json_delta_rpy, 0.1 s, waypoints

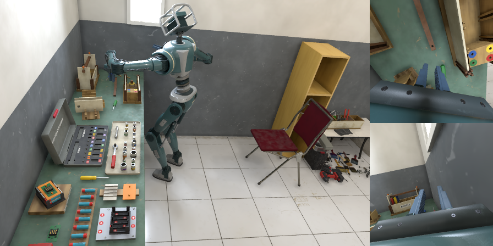R 397 -326 287, 94 29 20, 29 -96 0, 31. L 454 254 157, 0 0 -100, -100 1 0, 18. Base. Camera -745 1898 1143, 26 -79 -56, -92 -39 11

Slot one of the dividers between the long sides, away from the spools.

{"right": {"position": {"x": -0.2, "y": -0.3, "z": -0.5}, "rotation": {"roll": 0.1, "pitch": 0.6, "yaw": 0.3}}, "left": {"position": {"x": 36.8, "y": 77.0, "z": -3.7}, "rotation": {"roll": 0.5, "pitch": -0.1, "yaw": -17.8}}, "base": {"forward": 0.0, "left": -0.1, "turn_left": 0.0}}
